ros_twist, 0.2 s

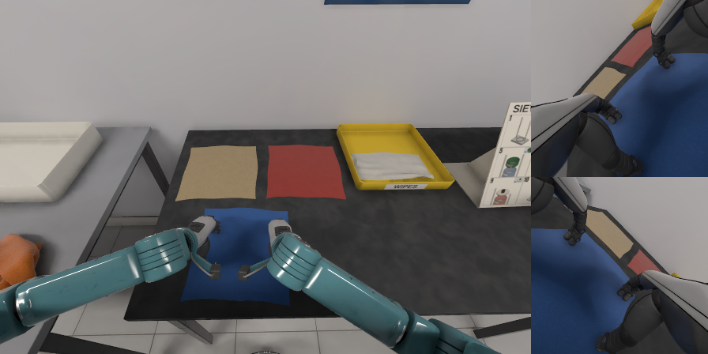R 401 -28 795, 1 0 -100, 100 3 1, 77, tips 15 1 124, 21 92 126, 4 92 125. L 410 144 795, 2 0 -100, -99 13 -2, 77, tips 15 -1 124, 21 -92 126, 4 -92 125. Base. Head 0 48. Camera 149 0 1353, 67 0 -74, 0 -100 0

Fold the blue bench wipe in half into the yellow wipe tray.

right_twist: {linear: {x: 0.000, y: 0.000, z: -0.003}, angular: {x: 0.00, y: 0.00, z: 0.00}}
right_gripper: {position: 0.064}
right_thumb: {thumb_x: -0.001, thumb_y: 0.044, thumb_z: -0.001}
right_index: {index_x: 0.000, index_y: -0.036, index_z: 0.000}
right_middle: {middle_x: -0.005, middle_y: -0.045, middle_z: 0.000}
left_twist: {linear: {x: 0.000, y: 0.000, z: 0.000}, angular: {x: 0.00, y: 0.00, z: 0.00}}
left_gripper: {position: 0.064}
left_thumb: {thumb_x: -0.001, thumb_y: -0.044, thumb_z: -0.001}
left_index: {index_x: 0.000, index_y: 0.036, index_z: 0.000}
left_middle: {middle_x: -0.004, middle_y: 0.044, middle_z: 0.004}
cmd_vel: {linear: {x: 0.000, y: 0.000}, angular: {z: 0.00}}
head: {pan: 0.00, tilt: 0.00}
